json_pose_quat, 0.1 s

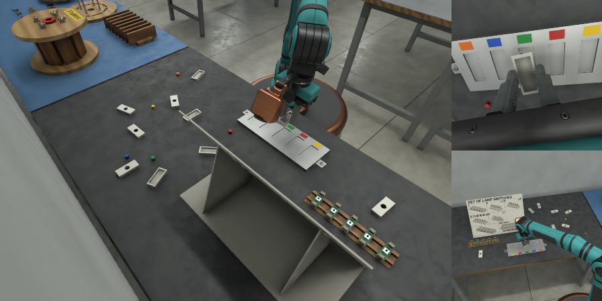R 493 434 81, 4 -6 -100, -24 97 -7, 25. Base. Camera 987 883 636, -35 -57 -74, -84 54 -1
{"arm": {"position": [0.493, 0.434, 0.081], "rotation": [0.017, -0.121, 0.992, -0.034], "gripper": 0.025}, "base": [0.000, 0.000, 0.000]}

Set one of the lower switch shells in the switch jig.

{"arm": {"position": [0.492, 0.502, 0.072], "rotation": [0.020, -0.091, 0.995, -0.040], "gripper": 0.018}}
